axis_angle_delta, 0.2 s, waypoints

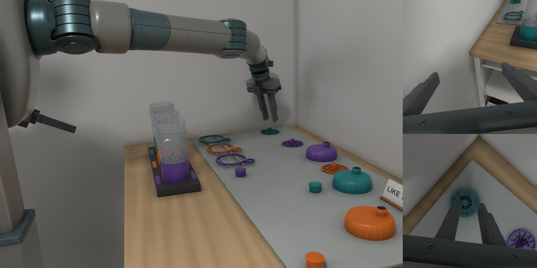R 539 -884 74, 17 -25 -95, -84 -55 0, 34. L 528 -104 132, 43 -75 -50, -87 -50 0, 128. Base. Camera -865 -350 427, 95 -17 -26, -19 -98 -7

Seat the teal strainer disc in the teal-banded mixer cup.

right position: -0.1 0.0 -0.1; rotation: -0.99 -0.13 -0.02 0.3
left position: 0.0 0.0 0.0
base: 0.0 0.0 0.0
